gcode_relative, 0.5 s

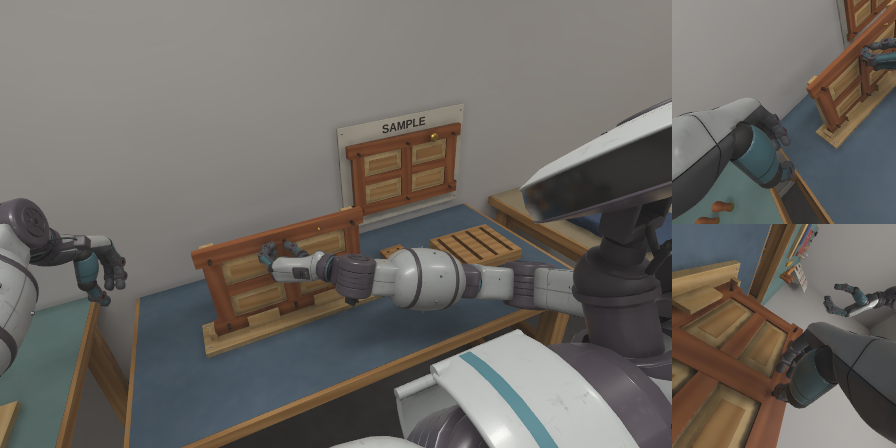R 777 238 1069, 100 0 -1, 0 100 0, 19, tips 21 39 153, 34 78 155, 9 78 155. L 696 618 1136, 1 0 -100, -96 29 -1, 30, tips 22 -36 152, 33 -85 154, 9 -87 153. Base. Camera -65 370 1610, 82 -28 -50, -37 -93 -9

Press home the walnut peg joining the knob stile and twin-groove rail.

T1 G91 G1 X-31.9 Y-1.0 Z4.0 A0.3 B0.1 C-0.3 S20.1
T1 M100 (thumb) 0.1 -1.0 0.5
T2 G91 G1 X-28.4 Y-75.9 Z-0.9 A-2.7 B0.5 C6.3 S43.0
T2 M100 (thumb) -0.5 9.2 2.0
T2 M100 (index) 1.5 -4.7 1.0
T2 M100 (middle) 0.0 -2.8 1.1
M100 (base) 0.6 0.1 0.0
